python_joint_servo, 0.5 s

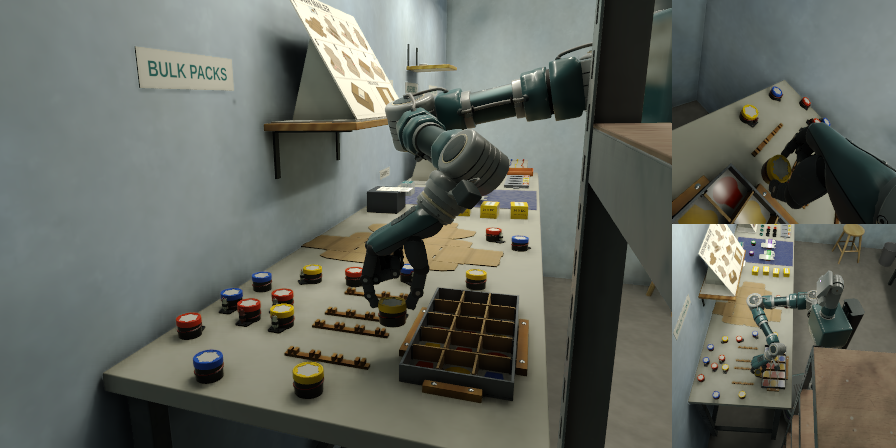R joints 79 19 -102 122 -143 94 -72, 426 67 93, 2 1 -100, 100 -3 2, 22, tips 15 22 124, 15 72 126, 6 44 63, -10 41 57, -22 41 51. Torso joints 695. Base. Camera 427 739 367, 11 -97 -23, -99 -11 -3
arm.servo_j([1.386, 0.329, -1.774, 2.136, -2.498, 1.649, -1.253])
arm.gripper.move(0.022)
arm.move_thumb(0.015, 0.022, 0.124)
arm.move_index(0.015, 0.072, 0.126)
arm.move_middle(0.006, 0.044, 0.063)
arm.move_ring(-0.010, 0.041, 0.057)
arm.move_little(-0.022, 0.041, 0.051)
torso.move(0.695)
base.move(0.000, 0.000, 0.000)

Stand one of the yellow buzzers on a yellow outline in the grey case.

arm.servo_j([1.374, 0.394, -1.866, 2.316, -2.598, 1.598, -1.291])
arm.gripper.move(0.007)
arm.move_thumb(0.016, 0.032, 0.122)
arm.move_index(0.016, 0.062, 0.124)
arm.move_middle(0.006, 0.045, 0.063)
arm.move_ring(-0.010, 0.044, 0.055)
arm.move_little(-0.022, 0.042, 0.051)
